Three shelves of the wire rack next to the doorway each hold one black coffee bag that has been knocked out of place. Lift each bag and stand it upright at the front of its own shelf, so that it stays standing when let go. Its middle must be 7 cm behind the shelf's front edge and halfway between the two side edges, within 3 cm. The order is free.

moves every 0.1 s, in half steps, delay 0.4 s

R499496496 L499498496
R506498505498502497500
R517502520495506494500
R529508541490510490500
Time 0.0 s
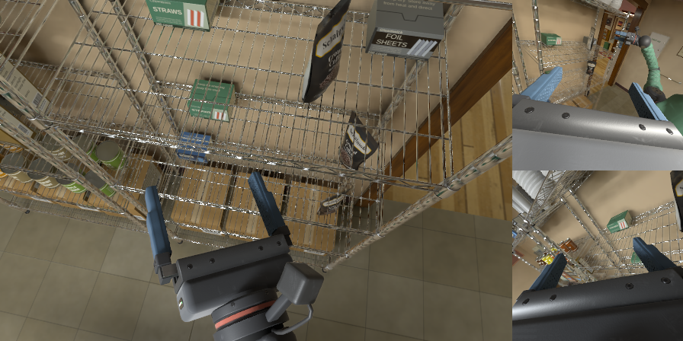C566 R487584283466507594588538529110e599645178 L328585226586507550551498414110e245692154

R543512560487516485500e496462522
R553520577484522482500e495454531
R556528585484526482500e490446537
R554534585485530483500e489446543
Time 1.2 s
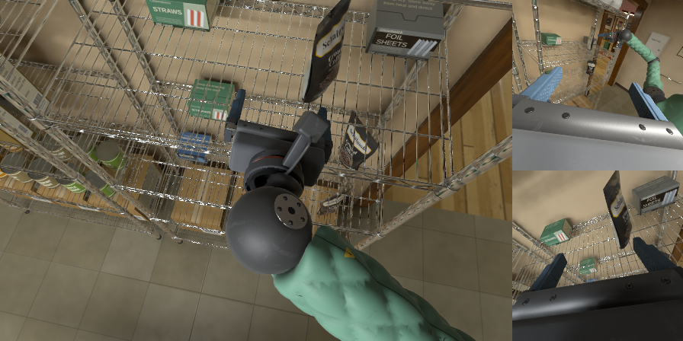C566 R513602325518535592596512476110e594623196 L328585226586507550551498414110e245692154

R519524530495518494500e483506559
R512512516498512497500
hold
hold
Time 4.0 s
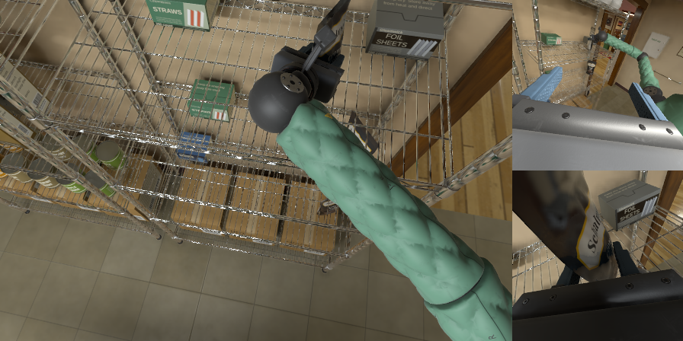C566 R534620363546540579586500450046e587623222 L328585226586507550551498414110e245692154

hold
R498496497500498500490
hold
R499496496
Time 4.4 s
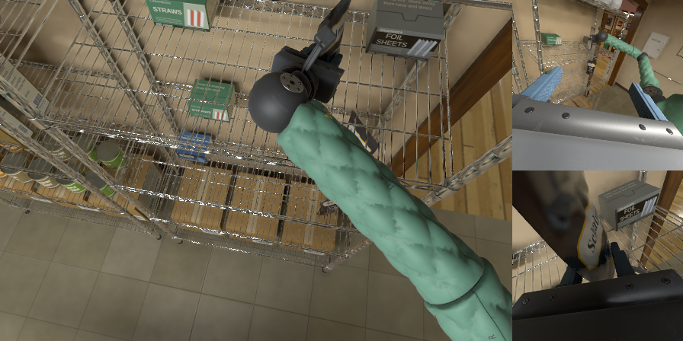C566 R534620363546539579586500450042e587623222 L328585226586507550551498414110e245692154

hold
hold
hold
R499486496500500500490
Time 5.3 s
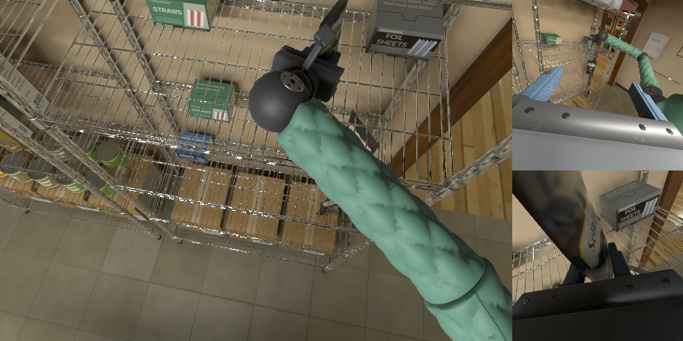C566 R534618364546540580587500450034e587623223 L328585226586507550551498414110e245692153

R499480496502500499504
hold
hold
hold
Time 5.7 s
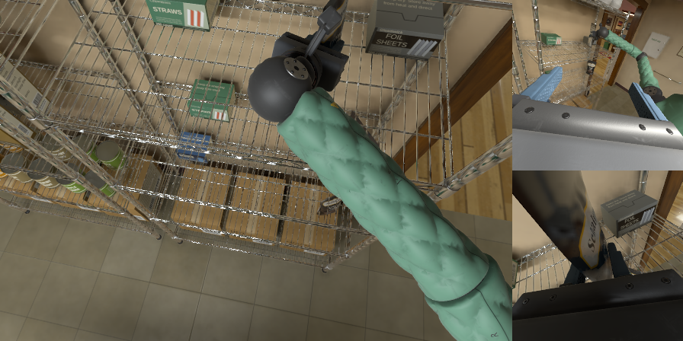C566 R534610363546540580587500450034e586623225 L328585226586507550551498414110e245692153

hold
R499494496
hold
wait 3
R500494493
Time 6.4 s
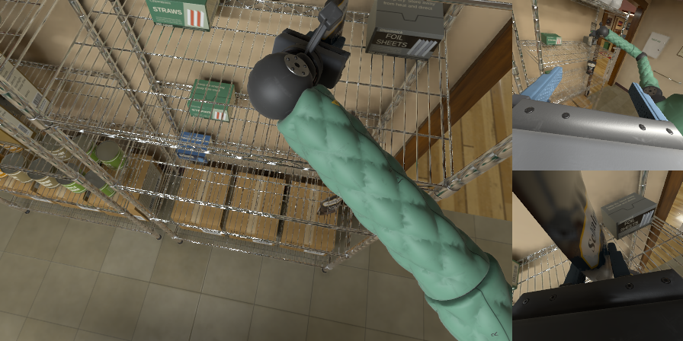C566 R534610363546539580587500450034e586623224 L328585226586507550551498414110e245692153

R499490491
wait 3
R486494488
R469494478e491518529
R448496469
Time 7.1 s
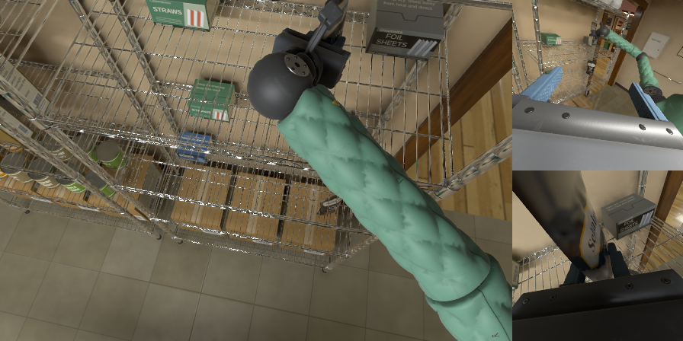C566 R534609363546539580587500450034e586623224 L328585226586507550551498414110e245692153

R432496460
R417498454
R412496450500500500500
R406496449e467552581
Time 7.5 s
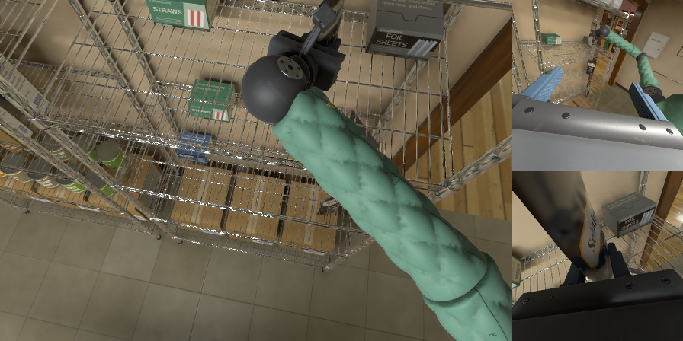C566 R531609361546539580587500450034e586624225 L329585226586507550551498414110e245692153

R409498450500498500500e458570592
R413502452
R419508453
R441524466
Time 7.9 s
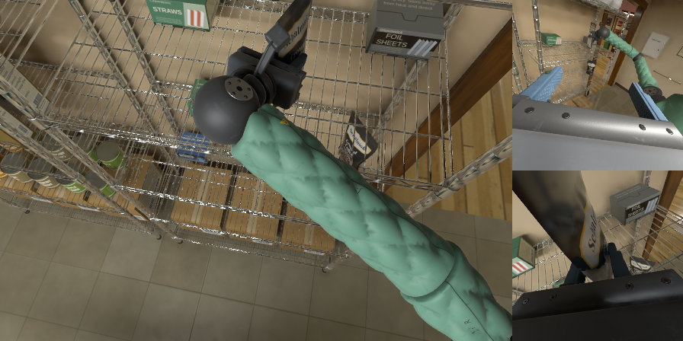C566 R511609351546539580587500450034e581630237 L328585226586507550551498414110e245692153

R465538479
R487536485
R499526488
R500514493
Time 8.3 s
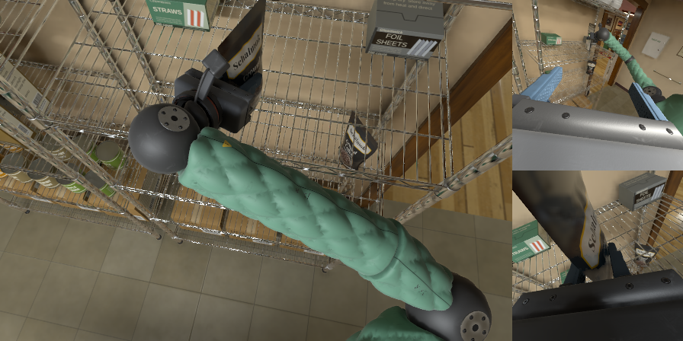C566 R495611343545540580587500451034e575642251 L328585226586507550551498414110e245692154

R500502497
hold
hold
R499496496
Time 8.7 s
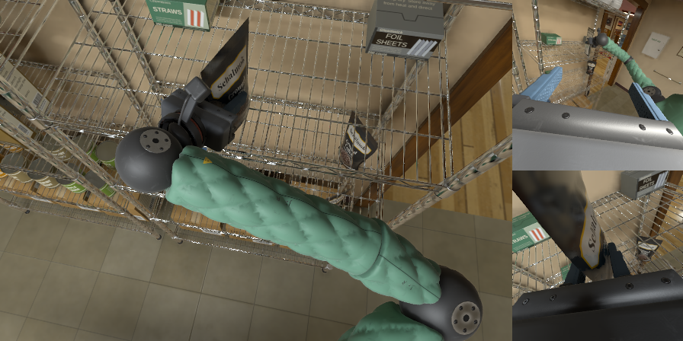C566 R491619340545539580587500451034e575640250 L329585225586507550551498414110e244691153

hold
R501496494501500502522
hold
hold
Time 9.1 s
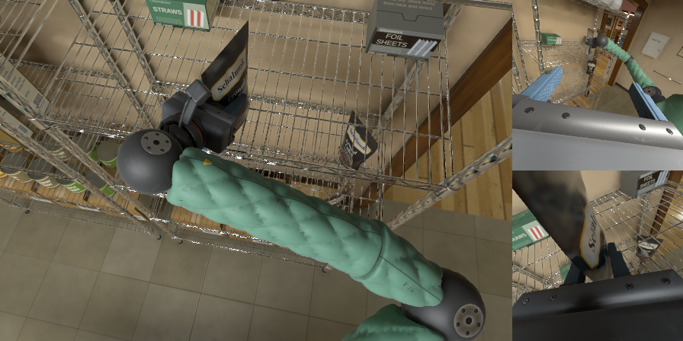C566 R490620341545539580587499451034e575641250 L328585226586507550551498414110e245692154

hold
R496498488500500500540
R488498474500500500540
R486496471500500500533
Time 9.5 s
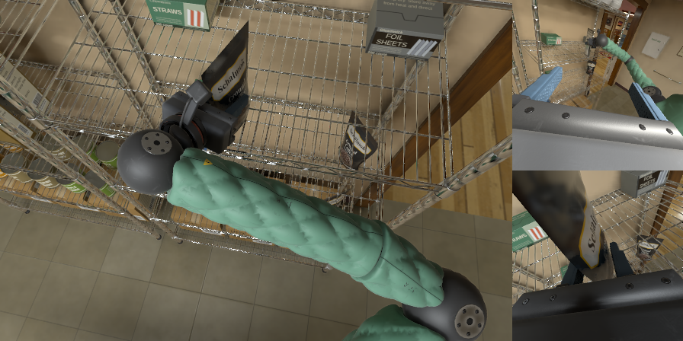C566 R490620340545539580587500451056e575641250 L329585226586507550551498414110e245692154

R492496479
R495496486
R496496488
R496498488
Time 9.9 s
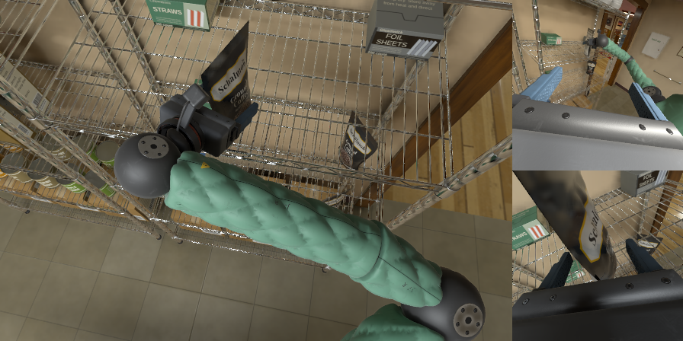C566 R489620338545539580587500451096e574642251 L328585226586507550551498414110e245692154

R496498488
R496496488
R496496488
R496496488
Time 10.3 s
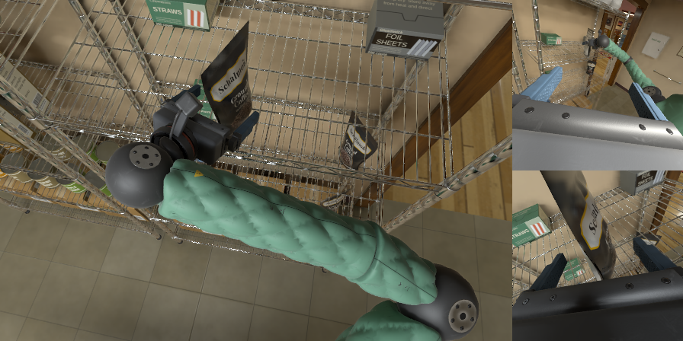C566 R487620335545540580587500451110e574643252 L328585226586507550551498414110e245692154

R496496488
R499496488
R499498488
R496498488
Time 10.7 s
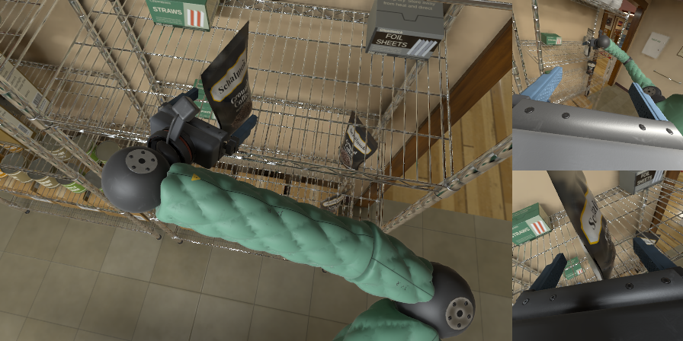C566 R487620334545540580587500451110e573644253 L328585226586507550551498414110e245692154

R496496488
R496496488
R496496488
R499498488
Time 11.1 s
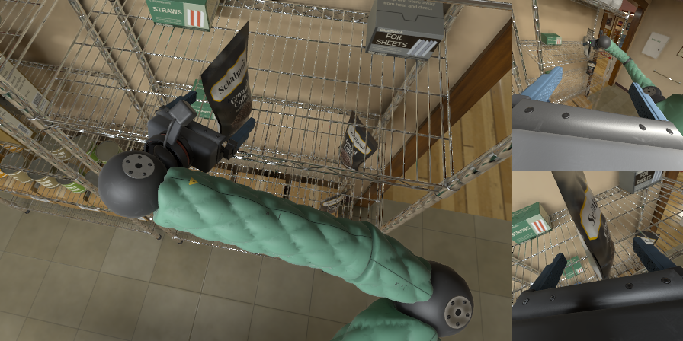C566 R486620332545540580587500451110e573644253 L328585226586507550551498414110e245692154

R501498487e494506505
R501498487e495500504
R498498487e495496506
R496496488e493498510 Le502504503
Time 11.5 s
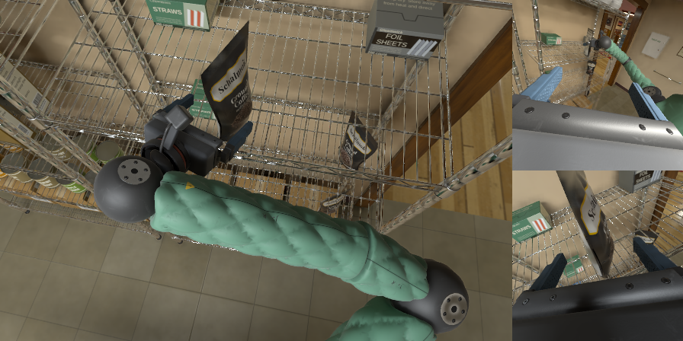C566 R485620331545540580587500451110e572645254 L328585226586507550551498414110e245692154

R488496474e494482505
R474496437e500426483
R461502412497496502500e506382461
R450526417488486504500e506386456
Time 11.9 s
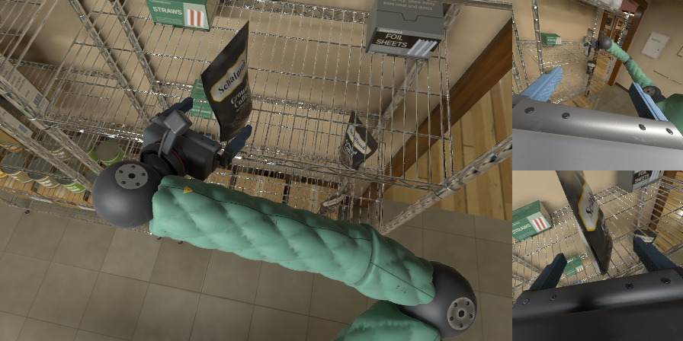C566 R484620329545539580587500451110e574640252 L328584226586507550551498414110e244691153

R450546447480480507500e499420468
R450562482474476509500e501442477
R452568502473474510500e494448482 L501498502
R454572508471474508500e493472497
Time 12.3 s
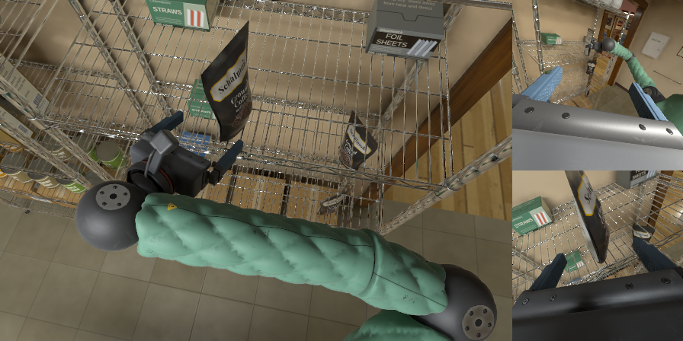C566 R478621317543541580588500453110e575624246 L329585226586507550550498414110e244691153

R456578507473474507500
R463590510478474504500
R476598515485478503500
R490600520494486502500
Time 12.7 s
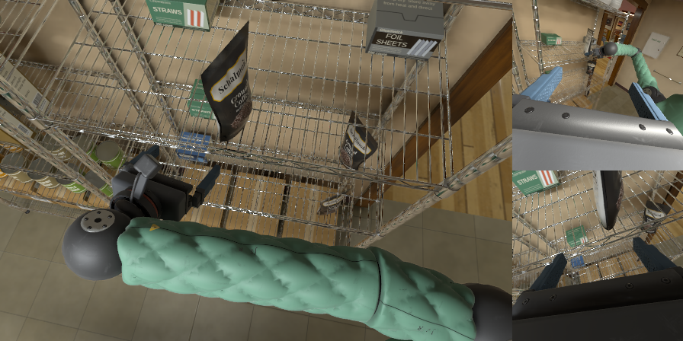C566 R467635314526557578595498469110e575615242 L328585226586507550551498414110e245691154

R504596522503492500500
R515598524507496500500
R524592527513502501500
R531592529517504500500
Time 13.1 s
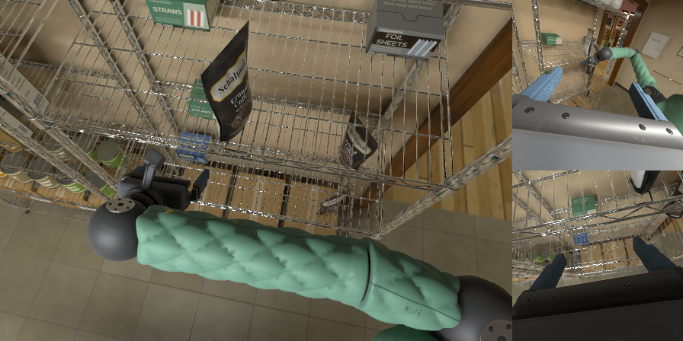C566 R460655318512569572599498486110e575623244 L328585226586507550551498414110e244691153

R535592531520506498500
R538590532520508498500
R537586530520508498500
R533578525519506499500
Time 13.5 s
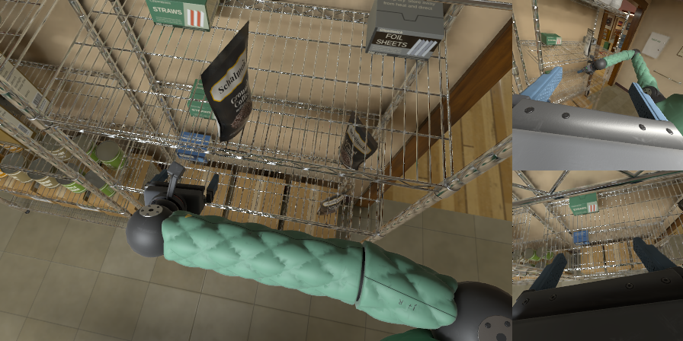C566 R464677324511564576599499487110e576620242 L328585226586507550551498414110e244691153

R528568522517506500500
R521548515513504498500
R513528508509502499500
R507512503504502499500
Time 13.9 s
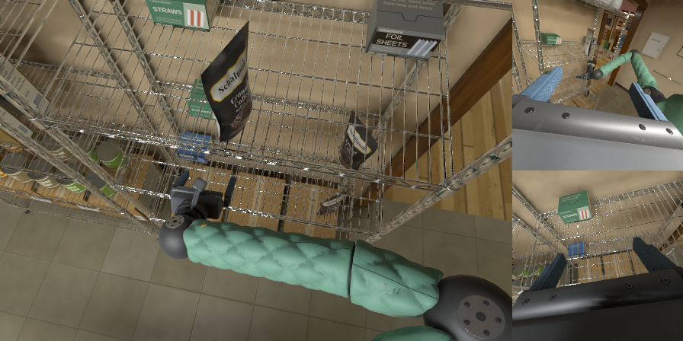C566 R471695331516553584598499482110e575623246 L328585226586507550551498414110e244691154

hold
hold
hold
hold
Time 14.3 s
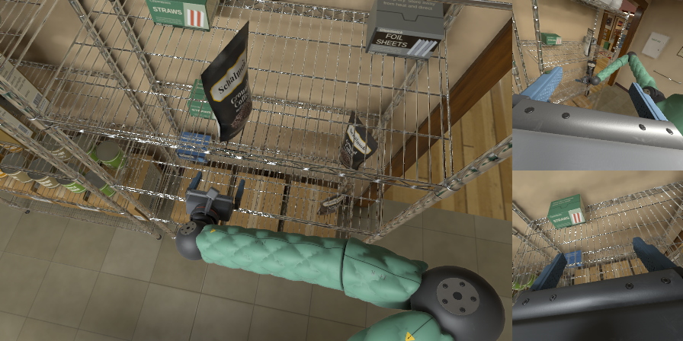C566 R476708336519544588598500479110e574630249 L328585226586507550551498414110e244691153

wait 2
R499496498
hold
R500496497
hold
